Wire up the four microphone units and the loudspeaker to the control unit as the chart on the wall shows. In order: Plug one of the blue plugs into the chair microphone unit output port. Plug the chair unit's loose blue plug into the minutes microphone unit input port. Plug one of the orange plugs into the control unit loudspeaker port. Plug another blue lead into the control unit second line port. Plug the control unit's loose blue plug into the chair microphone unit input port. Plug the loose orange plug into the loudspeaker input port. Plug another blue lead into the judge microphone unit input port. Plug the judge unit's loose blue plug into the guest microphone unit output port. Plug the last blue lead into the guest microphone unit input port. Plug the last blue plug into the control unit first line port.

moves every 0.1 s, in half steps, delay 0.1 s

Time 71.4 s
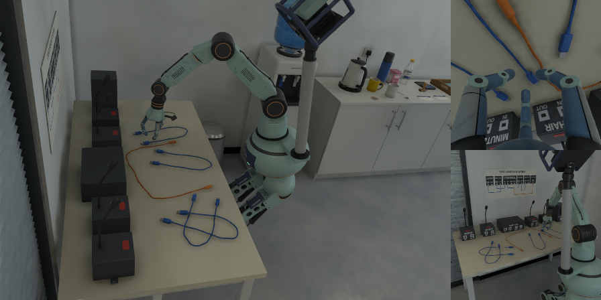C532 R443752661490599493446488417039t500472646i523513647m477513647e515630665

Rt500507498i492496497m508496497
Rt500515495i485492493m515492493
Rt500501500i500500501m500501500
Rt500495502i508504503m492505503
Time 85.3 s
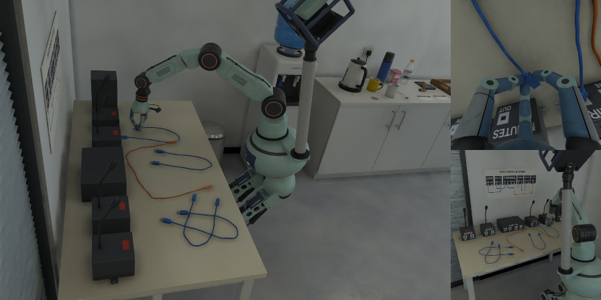C532 R423754679492600495446492416010t500488644i520510646m495501644e503647673

R487480533497522497500
R480500545497526497500
R465510531497526497500
R453512512497524497500t500507496i480487489m513503495
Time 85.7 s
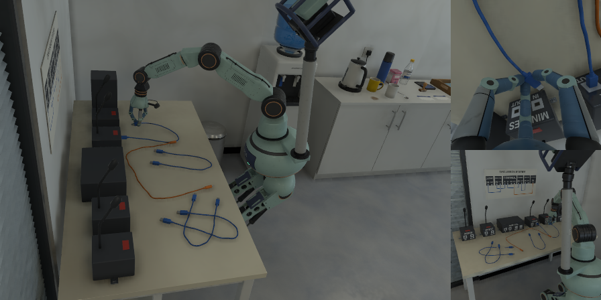C532 R421750686493600494434491426010t500489644i521509646m495502644e502648677

R455510496498520499500
R464508492498514501500
R479504494
R491502498500502500500t501507496i479488488m512503494
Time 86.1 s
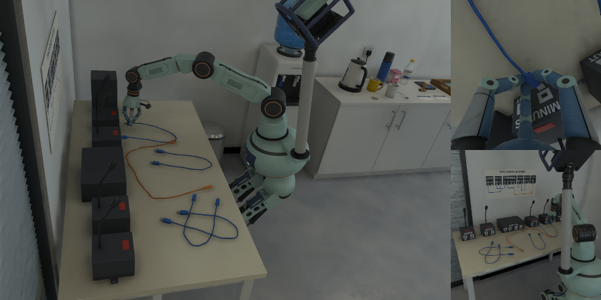C532 R411752686494600493423491437010t500489644i521509646m495502644e497661679

R496500499
hold
R500500500
hold
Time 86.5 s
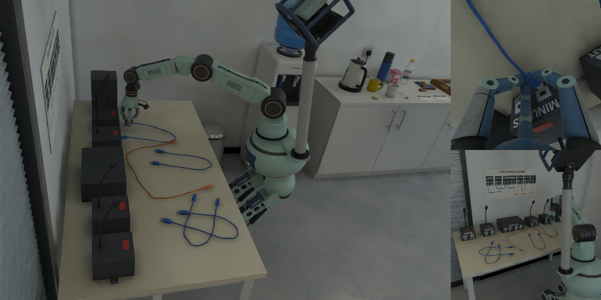C532 R410752686494600493422491438010t500489644i520510646m495502644e496663678

hold
R496498499498518501500
R491498498496532501500
R491498498498522501500
R491500498t501506496i478488487m511503495
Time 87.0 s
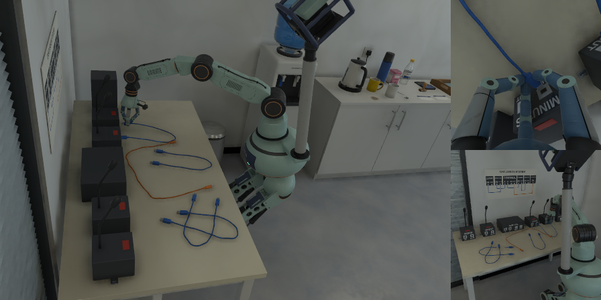C532 R409752686493599493415490448010t500489644i520510646m495502644e496663679

R491500496t501506496
R493500498t501506497
R493500498499500504500
R493500498498500509500
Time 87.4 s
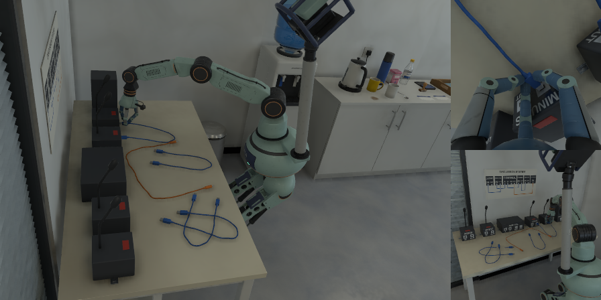C532 R407752685493599493414490450010t500489643i520510646m495502644e495666678

R496500499494500516500
R498498499491500526500
R499498498490500530500t501506497i478489487m511503496
R499498498491500532500t501506497
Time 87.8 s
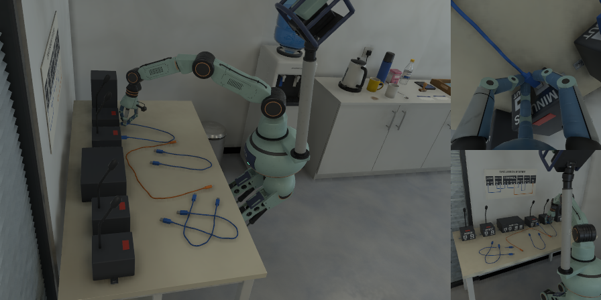C532 R406752685481598489416478451010t500488644i520509646m495502644e498658679

R498498499491500532500t501506497i477489487
R498496499492500529500t501507497i477489486
R496496499495500518500t501507497i477490487m510503496
R496496499t502506497
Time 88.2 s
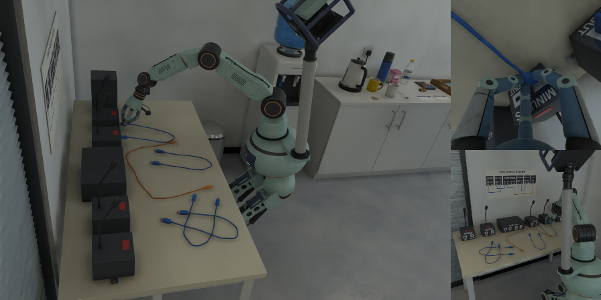C532 R406752685459590483423457453011t500488644i520509646m495502644e503648680

Rt502506497
Rt502506497
Rt502509495i469486479m513501493
R493498498497500505500t502517490i461482468m523494484
R491498498497500511500t502518489i460481466m524494483
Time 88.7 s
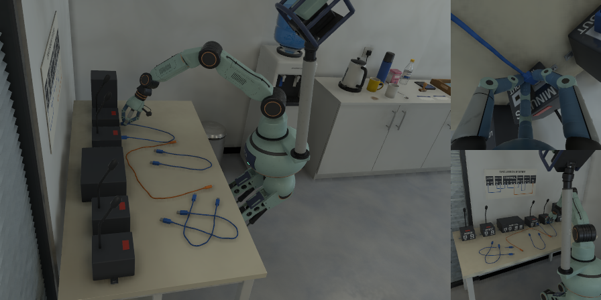C532 R406752685457589483424455453010t500488643i520509646m495502644e503647680

R489496497496502514500t500520488i465484477m526487476
R487496498495502512500i465485477
R482498497
R481498493
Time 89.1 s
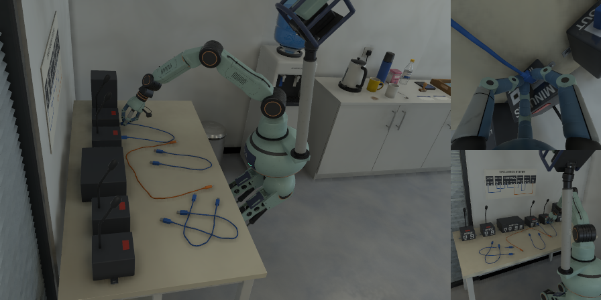C532 R405752685451585482427449454008t500489643i522506645m497499643e504646680

R479498492
R479500494m524489478
hold
hold
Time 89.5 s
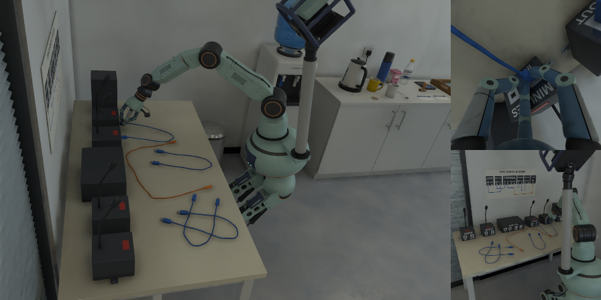C532 R402752685450585481428447454009t500489643i523502645m497499642e503648680

hold
R490500495
hold
R490500493
R488502493
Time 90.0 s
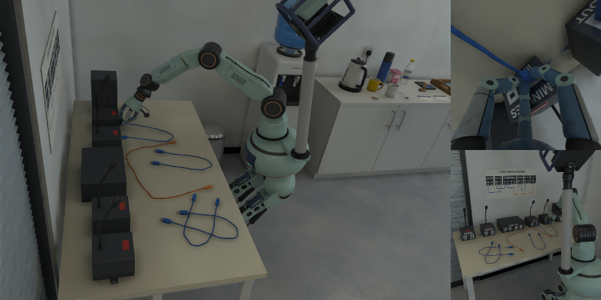C532 R402752685450585481428447455009t500489643i523501645m497499642e502648680

R485502492
R483502490
R479502492
R478504490t500520487
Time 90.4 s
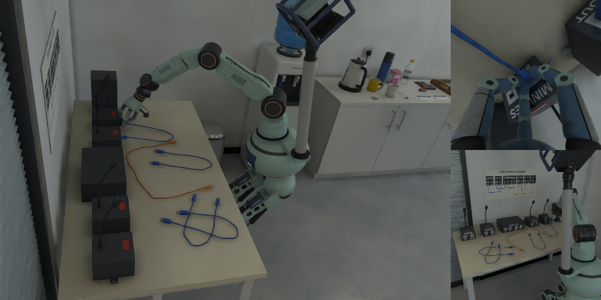C532 R402752684450585481428447455010t500489643i524500644m497498642e502648680

R476504490
R476504490
hold
hold
R488502495t500519489i466492481m519493483
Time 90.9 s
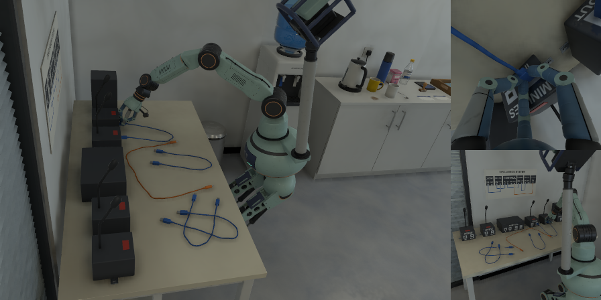C532 R401752684450584481428447455012t500487644i524497644m498496641e502649680

R498500499t500507496i477498491m505501495
R500500500t500492502i493506500m486511504
R500500500t500487503i501510502m480515505
R500500500t500485503i501511502m477517506
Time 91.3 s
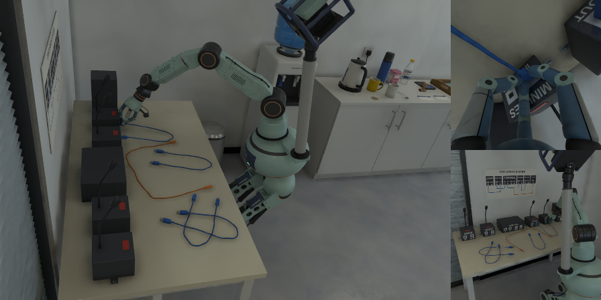C532 R402752684450584481428447455012t500487644i524498644m497497641e502648680

R498500501t500488503i501510502m476519507
R498498501t500495501i498510501m477519506
R498494501t500501500i498505500m478519505
R501484502i498501500m479519505
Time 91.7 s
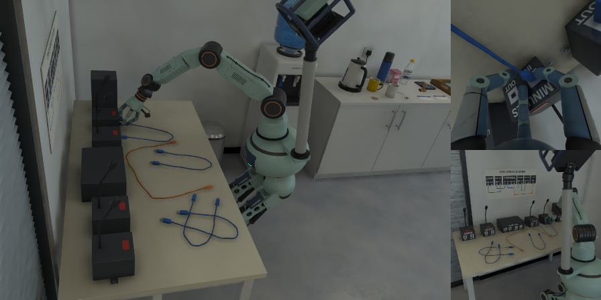C532 R403752685449584481428447455033t500471647i524512647m483503643e503647680

R505474503m483522504
R511464503t500501500m487521504
R521462502499498498500t500501500m492519502
R539474491499500498500m496514502
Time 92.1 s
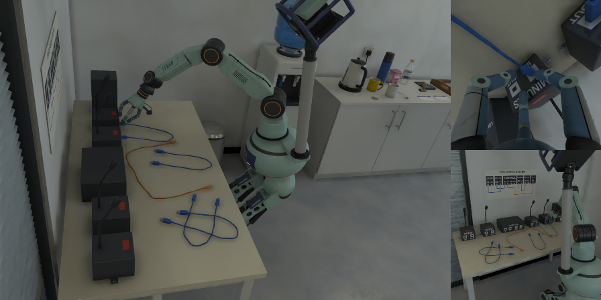C532 R405748686449584482428447456041t500473647i522513647m469512647e506642680

R558490477501504498500m501507501
R575494464502514493500m509492499
R586494452505524490500m512487498
R584496446505528488500m510487498
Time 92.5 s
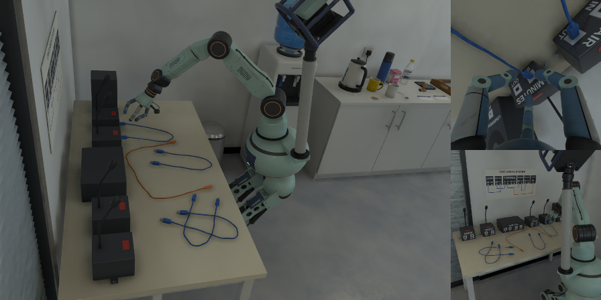C532 R418743682450585485425448459046t500474647i522513647m467526649e513632676

R578498446504528486500
R566500449505526488500
R557500452504524491500
R553500453504522491500
